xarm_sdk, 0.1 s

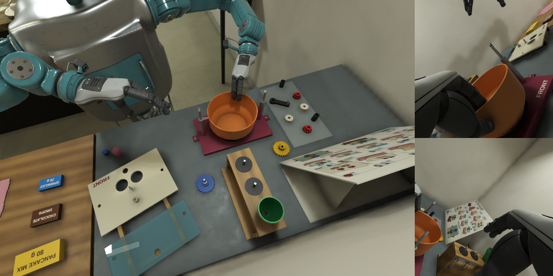R 452 23 261, 32 38 -87, 56 66 50, 96, tips 15 -12 123, 21 106 124, 4 106 125. L 409 319 93, 27 -29 -92, -66 64 -39, 6, tips 12 -36 123, 20 -56 125, 2 -57 125. Base. Camera 772 28 603, -46 20 -87, 51 85 -8
right.set_servo_cartesian([451.7, 23.0, 261.1, 150.1, 0.0, 140.0])
right.set_gripper_position(850)
right.move_thumb(15.0, -12.0, 123.1)
right.move_index(21.2, 105.7, 124.2)
right.move_middle(4.1, 106.3, 125.3)
left.set_servo_cartesian([409.1, 318.6, 92.8, -156.8, -0.9, -134.7])
left.set_gripper_position(51)
left.move_thumb(11.6, -35.9, 123.3)
left.move_index(19.9, -56.0, 124.7)
left.move_middle(2.4, -57.3, 125.0)
base.move(0.0, 0.0, 0.0)

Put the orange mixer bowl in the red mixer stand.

right.set_servo_cartesian([452.4, 22.6, 262.0, 150.0, -0.1, 140.0])
right.move_index(21.2, 105.6, 124.3)
left.set_servo_cartesian([409.1, 318.7, 98.6, -156.7, -0.8, -134.7])
left.set_gripper_position(249)
left.move_thumb(14.8, -24.5, 123.9)
left.move_index(20.9, -68.0, 124.8)
left.move_middle(3.4, -67.7, 125.1)
